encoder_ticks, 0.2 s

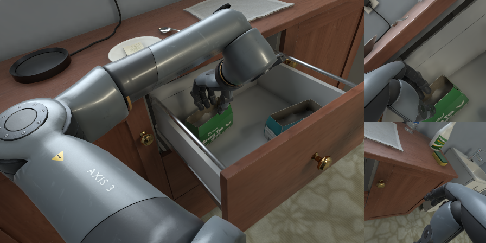R joints 92 48 -59 70 -110 82 -139, 676 -70 269, 0 0 -100, 100 0 0, 96, tips 17 -13 122, 29 106 123, 6 107 125, -18 107 121. L joints 63 82 -55 109 -126 90 -94, 564 314 110, 5 7 -100, -70 -71 -9, 20, tips 17 -28 124, 25 -65 125, 6 -65 125, -14 -66 121. Torso joints 320. Camera 64 254 519, 71 22 -67, 18 -97 -13
3100,2598,1376,2848,798,2979,463,96,17,-13,122,29,106,123,6,107,125,-18,107,121,2761,2987,1421,3291,611,3066,977,20,17,-28,124,25,-65,125,6,-65,125,-14,-66,121,320

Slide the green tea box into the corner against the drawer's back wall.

3100,2598,1376,2847,798,2979,463,96,17,-13,122,29,106,124,6,107,125,-18,107,121,2756,2984,1418,3291,606,3062,983,20,17,-29,124,25,-65,125,6,-64,125,-15,-65,121,320
